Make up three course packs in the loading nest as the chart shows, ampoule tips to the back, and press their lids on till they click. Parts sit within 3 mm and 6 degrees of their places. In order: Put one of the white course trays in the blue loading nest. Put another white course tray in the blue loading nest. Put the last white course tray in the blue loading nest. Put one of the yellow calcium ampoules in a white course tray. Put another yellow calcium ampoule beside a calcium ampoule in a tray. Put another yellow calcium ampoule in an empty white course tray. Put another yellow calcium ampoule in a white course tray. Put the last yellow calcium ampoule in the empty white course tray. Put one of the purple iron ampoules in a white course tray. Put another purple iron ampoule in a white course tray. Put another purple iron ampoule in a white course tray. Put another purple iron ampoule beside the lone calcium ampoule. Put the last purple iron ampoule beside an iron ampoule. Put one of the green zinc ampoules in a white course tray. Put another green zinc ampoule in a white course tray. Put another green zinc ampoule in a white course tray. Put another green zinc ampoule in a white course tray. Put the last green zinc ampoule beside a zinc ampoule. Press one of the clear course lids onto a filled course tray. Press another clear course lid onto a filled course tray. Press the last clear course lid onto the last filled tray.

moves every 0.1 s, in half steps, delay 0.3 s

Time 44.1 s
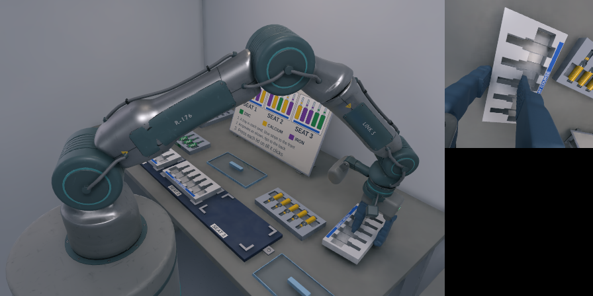C532 R587674425489599511428484567048e521551406

R361484500498430501500
R358496502499426503500
R357500501499426503500
R358500501499426502500
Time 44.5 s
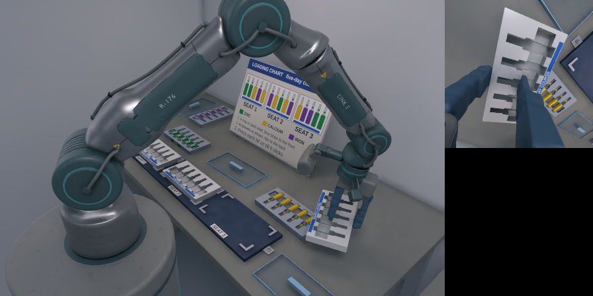C532 R566664425487599506408486537048e510534407

R357500501498426502500
R362498500498426502500
R368502501498430502500
R391514501499444502500
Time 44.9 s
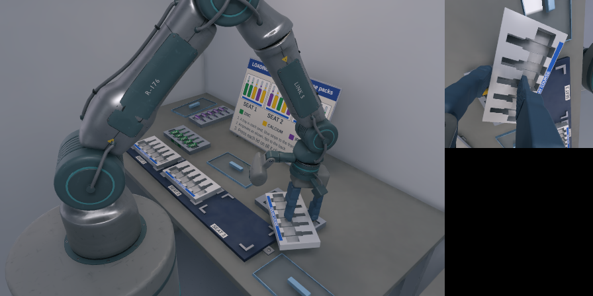C532 R534664425486599497403486479048e494520411

R420524502499460502500
R458524502501478503500
R483516501501490503500
R496506499
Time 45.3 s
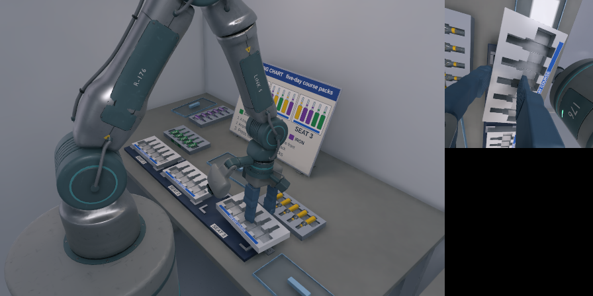C532 R512667426488599491420485442048e485515416

hold
R498498499
hold
hold
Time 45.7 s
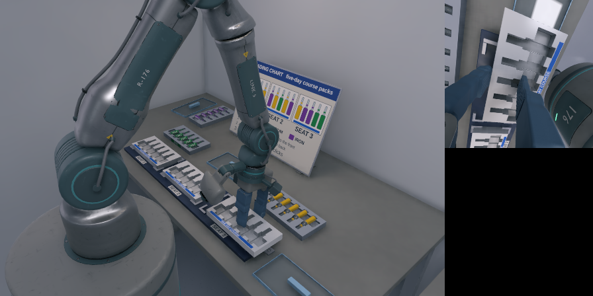C532 R510669426487599491423484439048e487516417

hold
R498498499
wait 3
R489498516499500502500
R479498534498500503500
R472504547497500505500
R473508549498500506500
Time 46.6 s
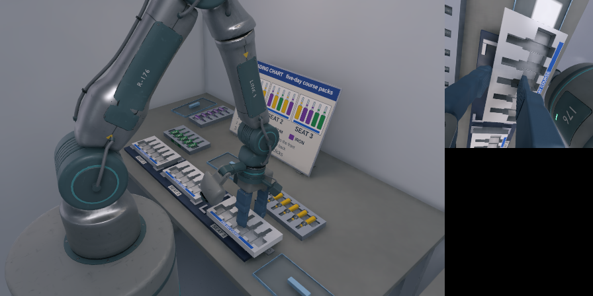C532 R510669426487599490423484439048e487517418

R486512546499500509500
R499510538499500509500
R503512521
R500512507
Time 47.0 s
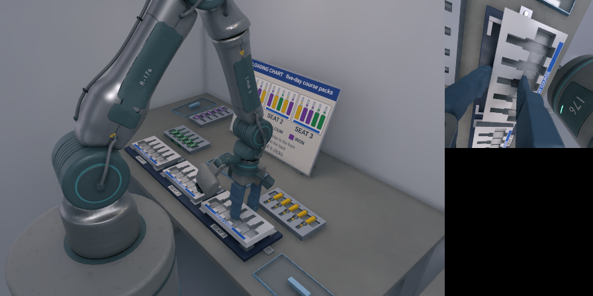C532 R505671436483598488423479439048e486519425

R499508497
R501504496
R499504497497500498500
R500504500496500495500
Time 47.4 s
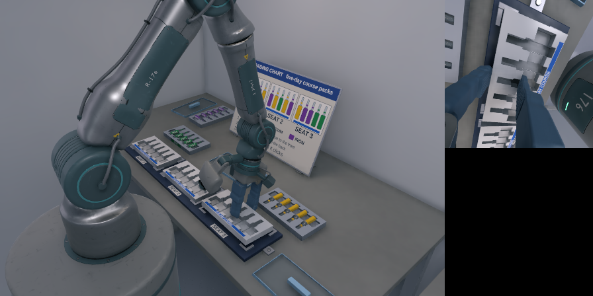C532 R506674439481597487424477439048e488522428

R501504503496500495500
R501502503
R499502502503500495500
R498504499507500493500
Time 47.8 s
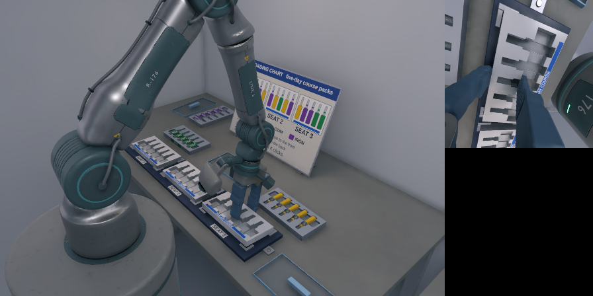C532 R506675439483597486423478440048e489523429

R497504498506500492500
R497504498503500495510
R498500499502500497508
R497500498
